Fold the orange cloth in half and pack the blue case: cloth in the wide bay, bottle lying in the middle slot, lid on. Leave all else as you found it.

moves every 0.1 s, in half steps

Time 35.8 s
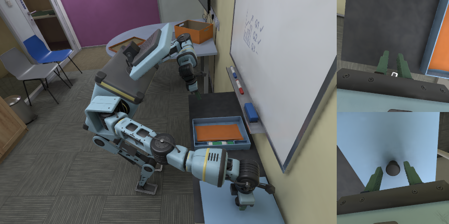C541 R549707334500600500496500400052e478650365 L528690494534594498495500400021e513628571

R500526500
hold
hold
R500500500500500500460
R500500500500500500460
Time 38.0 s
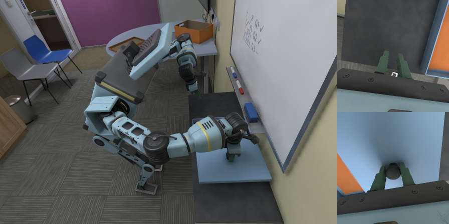C541 R548692381500600500494500400032e474642361 L528690494534594498495500400021e513628571

R500500607
R500500607500502500500
R498500608e528494539
R498502605e529492543
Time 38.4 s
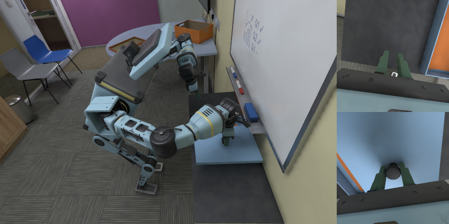C541 R548692404500600500493500400032e480642369 L528690494534594498495500400021e513628571

R499502604502500501500
R499508595
R499508588
R499510570
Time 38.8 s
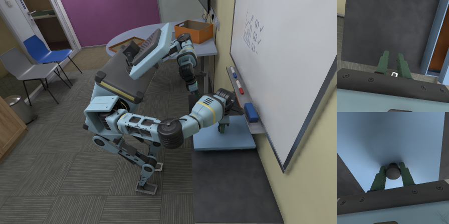C541 R548694425499600500492500400032e487643379 L528690494534594498495500400021e513628571

R500506552
R500504528
R499500510
hold
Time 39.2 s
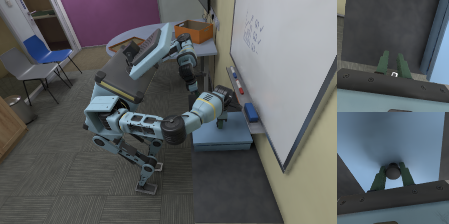C541 R548695432499600500492500400032e489643383 L528690494534594498495500400021e513628571

R500498500
hold
R501504498
R501510498
R501516498
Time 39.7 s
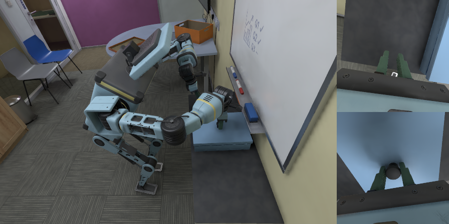C541 R548696432499600500492500400032e489644383 L528690494534594498495500400021e513628571

R500518500e502500501
R500520500
R500518500
R500518500
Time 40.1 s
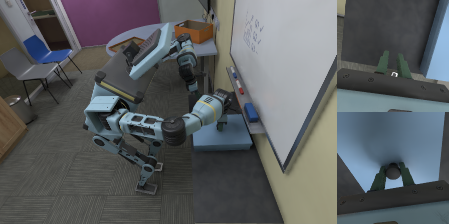C541 R548700432500600500493500400032e489645383 L528690494534594498495500400021e513628571

R500518500
R500512500
hold
hold
R500500500
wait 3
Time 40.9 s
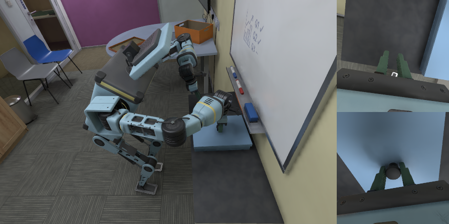C541 R548702432499600500493500400032e489646383 L528690494534594498495500400021e513628571

R500500500500500500519
hold
hold
hold
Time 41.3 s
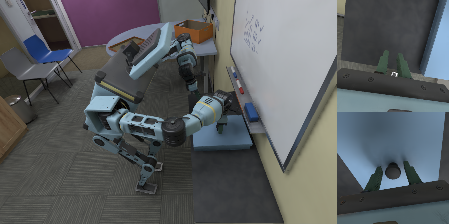C541 R548702432499600500492500400051e489646383 L528690494534594498495500400021e513628571

R500494500500500500503
R501478498
R497456497500500500503
R487438494500500497500
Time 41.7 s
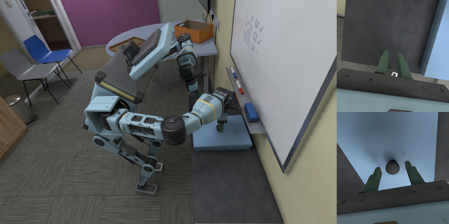C541 R548696432500600500493500400057e489644383 L528690494534594498495500400021e513628571

R473434488500498494500
R448446475499498492500
R429458467499498489500e452472426
R421466463500496487500
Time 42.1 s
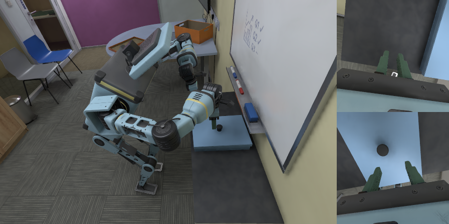C541 R538685427506600500494500400057e482638372 L528690494534594498495500400021e513628571

R428470468500496487500
R444482477499498492500
R465486486498500496500
R482496493
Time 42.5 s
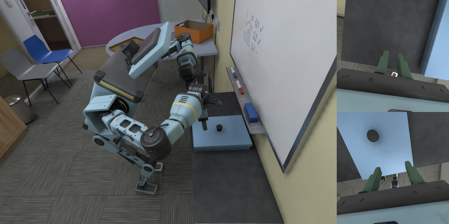C541 R526680422514599499496500400057e473636361 L528690494534594498495500400021e513627571

R494500498500500500500
R500500500
hold
hold
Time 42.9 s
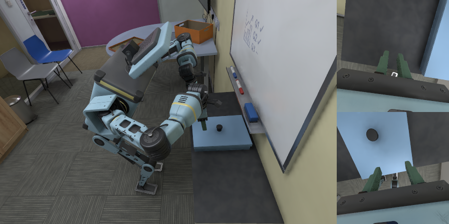C541 R525680422514599499496500400057e473636361 L528690494534594498495500400021e513627571

hold
hold
hold
hold
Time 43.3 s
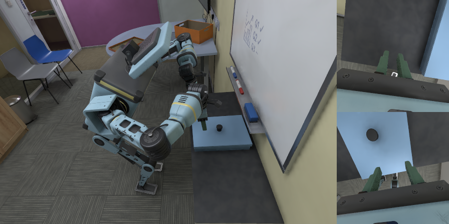C541 R525680422514599499496500400057e473636361 L528690494534594498495500400021e513627571

done
